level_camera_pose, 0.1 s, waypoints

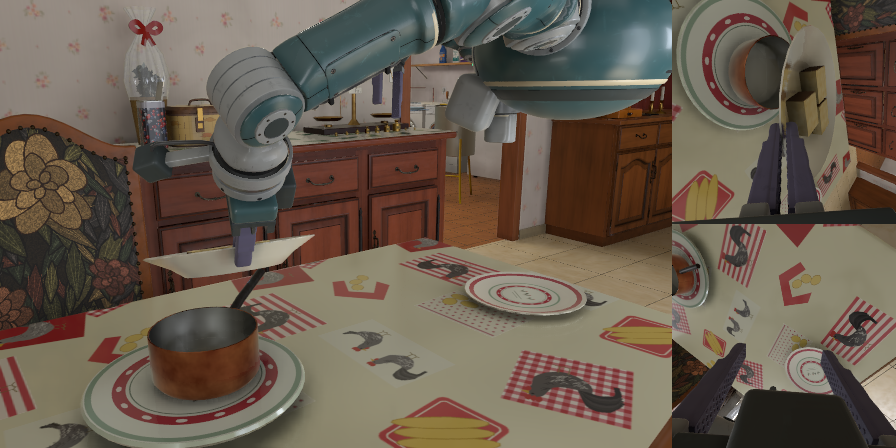R 102 50 1153, -6 92 -38, 49 36 79, 80. L -104 177 582, -19 72 66, -21 -69 69, 4. Camera 408, 0 25 97, 100 2 0
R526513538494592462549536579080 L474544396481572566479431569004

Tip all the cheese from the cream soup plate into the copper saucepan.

R525513538 L481547373478583551466444576000
